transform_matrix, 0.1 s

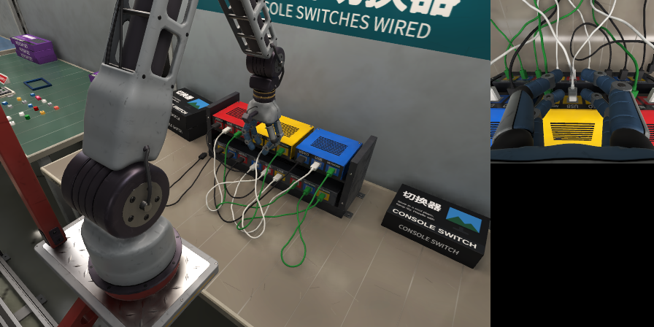R 724 11 985, 1 -2 -100, -1 100 -2, 27, tips 19 -21 147, 18 21 147, -18 22 147, -18 -21 147. Base. Camera 66 -386 1481, 66 46 -59, 58 -81 2
matrix: -1.000 -0.009 0.007 0.724 -0.009 1.000 -0.016 0.011 -0.007 -0.016 -1.000 0.985; gripper: 0.027; thumb: 0.019 -0.021 0.147; index: 0.018 0.021 0.147; middle: -0.018 0.022 0.147; ring: -0.018 -0.021 0.147
base: 0.000 0.000 0.000

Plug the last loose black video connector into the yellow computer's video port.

matrix: -1.000 -0.009 0.005 0.701 -0.009 1.000 -0.016 0.024 -0.005 -0.016 -1.000 1.009; gripper: 0.026; index: 0.018 0.021 0.146; middle: -0.018 0.021 0.147; ring: -0.018 -0.022 0.147
